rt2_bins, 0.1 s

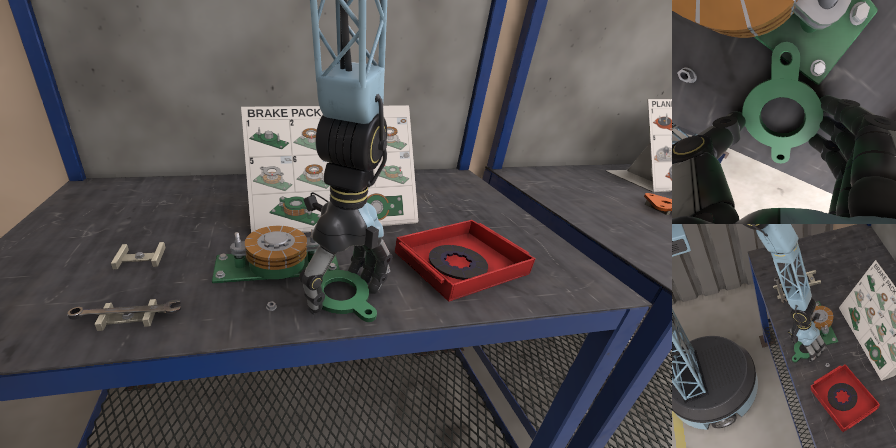R 504 -443 22, 3 -1 -100, 45 -89 2, 100, tips 0 -65 175, 30 54 178, 0 59 178, -30 49 177. Base. Camera -1 -283 447, 84 -24 -49, -25 -97 4

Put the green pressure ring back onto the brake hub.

0 128 128 131 128 128 128 111 128 128 128 128 128 128 128 128 128 128 128 128 128 128 128
